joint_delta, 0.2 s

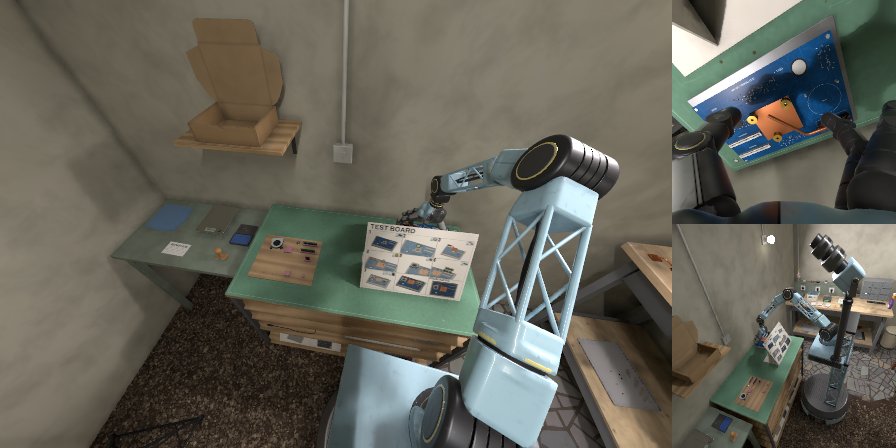R joints 16 55 23 86 -27 44 -49, 820 -11 902, 0 1 -100, 40 92 1, 111, tips 0 -71 176, 30 124 157, 0 63 178, -30 125 157. Torso joints 591. Base. Head 15 48. Camera 17 223 1741, 65 17 -74, 26 -97 0

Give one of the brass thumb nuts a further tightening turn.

R486494476506533487590483t500508499i500500500m500489500r500500500
